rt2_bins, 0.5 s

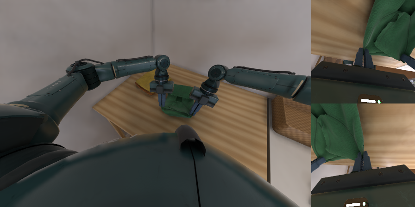R 419 -93 836, -36 21 -91, -15 -97 -17, 4. L 434 67 835, -39 -15 -91, -1 -99 16, 5. Base. Head 14 53. Camera 102 18 1277, 59 15 -79, 25 -97 0

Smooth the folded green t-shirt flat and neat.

0 134 128 137 128 141 128 255 133 128 137 130 142 128 239 128 128 128 128 128
